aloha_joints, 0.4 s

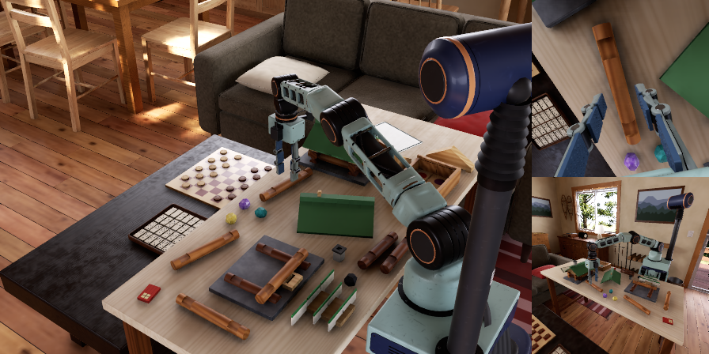R joints 24 69 -17 37 16 75 67, 636 -334 64, 0 0 -100, -98 18 0, 47. Torso joints 286. Base. Camera -277 983 1093, 50 -67 -55, -81 -59 -3
[0.411, 1.199, -0.288, 0.653, 0.271, 1.315, 1.161, 0.34, 0.286, 0.000, 0.000, 0.000]

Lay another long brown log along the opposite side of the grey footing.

[0.407, 1.240, -0.283, 0.665, 0.275, 1.262, 1.163, 0.34, 0.286, 0.000, 0.000, 0.000]
